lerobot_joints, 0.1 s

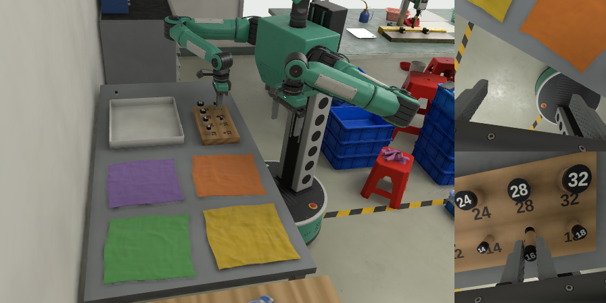R joints 92 27 -95 126 -92 86 -61, 405 -45 91, 1 -1 -100, -34 -94 1, 15. L joints 111 80 -89 118 -76 107 -140, 439 428 257, 0 -1 -100, -1 -100 1, 110. Torso joints 561. Base. Camera 1269 1282 938, -47 -67 -57, -84 54 6
{"right_j1.pos": 91.7, "right_j2.pos": 26.7, "right_j3.pos": -95.1, "right_j4.pos": 125.6, "right_j5.pos": -92.1, "right_j6.pos": 86.2, "right_j7.pos": -61.1, "right_grip.pos": 14, "left_j1.pos": 111.0, "left_j2.pos": 80.0, "left_j3.pos": -88.9, "left_j4.pos": 118.1, "left_j5.pos": -76.0, "left_j6.pos": 106.6, "left_j7.pos": -140.3, "left_grip.pos": 100, "t1.pos": 560.6, "forward.pos": 0.0, "left.pos": 0.0, "turn_left.pos": 0.0}

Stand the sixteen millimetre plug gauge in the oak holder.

{"right_j1.pos": 91.5, "right_j2.pos": 26.5, "right_j3.pos": -95.3, "right_j4.pos": 125.4, "right_j5.pos": -92.4, "right_j6.pos": 86.1, "right_j7.pos": -61.0, "right_grip.pos": 9, "left_j1.pos": 111.0, "left_j2.pos": 80.0, "left_j3.pos": -88.9, "left_j4.pos": 118.1, "left_j5.pos": -76.0, "left_j6.pos": 106.6, "left_j7.pos": -140.3, "left_grip.pos": 100, "t1.pos": 560.6, "forward.pos": 0.1, "left.pos": -0.1, "turn_left.pos": 0.0}
